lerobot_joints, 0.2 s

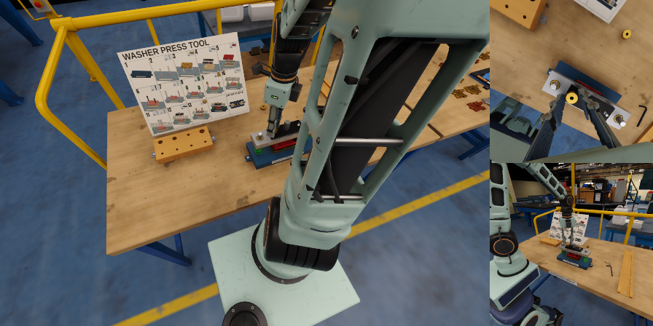R joints 29 7 9 125 -1 49 -64, 368 -126 146, 0 1 -100, 70 -71 0, 35. Torso joints 383. Base. Camera -15 112 625, 50 -18 -85, -34 -94 0
{"j1.pos": 29.1, "j2.pos": 6.8, "j3.pos": 8.8, "j4.pos": 124.6, "j5.pos": -0.9, "j6.pos": 48.7, "j7.pos": -64.4, "grip.pos": 25, "t1.pos": 383.2, "forward.pos": 0.0, "left.pos": 0.0, "turn_left.pos": 0.0}

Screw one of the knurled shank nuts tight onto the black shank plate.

{"j1.pos": 31.1, "j2.pos": 6.7, "j3.pos": 10.7, "j4.pos": 124.8, "j5.pos": -1.2, "j6.pos": 48.3, "j7.pos": -91.3, "grip.pos": 25, "t1.pos": 383.2, "forward.pos": 0.0, "left.pos": 0.1, "turn_left.pos": 0.0}
